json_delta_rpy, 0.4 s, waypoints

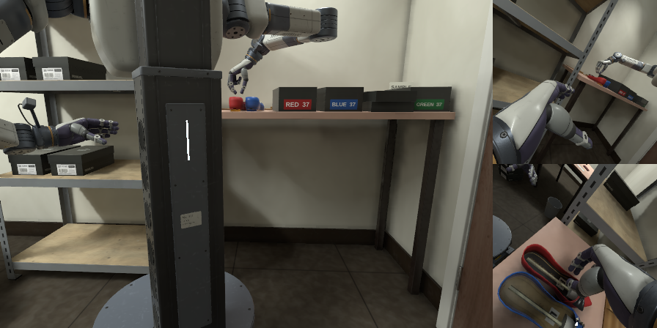R 412 -421 907, 0 -2 -100, 49 87 -1, 14, tips 15 32 124, 24 61 125, 7 61 125, -10 41 66, -21 39 60. L 238 123 764, -30 -93 -23, -87 36 -34, 96, tips 15 12 123, 21 -106 124, 4 -106 125, -13 -107 122, -28 -104 102. Base. Camera -727 171 854, 85 -47 -21, -49 -87 0

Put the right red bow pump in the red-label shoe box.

{"right": {"position": {"x": 12.7, "y": 20.6, "z": -10.2}, "rotation": {"roll": 0.7, "pitch": -0.3, "yaw": -0.4}, "thumb": {"thumb_x": 0.1, "thumb_y": 0.3, "thumb_z": 0.1}, "index": {"index_x": 0.0, "index_y": 0.4, "index_z": 0.1}, "middle": {"middle_x": 0.3, "middle_y": 0.0, "middle_z": -0.3}, "ring": {"ring_x": 0.0, "ring_y": 0.1, "ring_z": -0.3}, "little": {"little_x": -0.2, "little_y": 0.1, "little_z": -0.1}}, "left": {"position": {"x": -0.2, "y": -0.1, "z": 0.1}}}
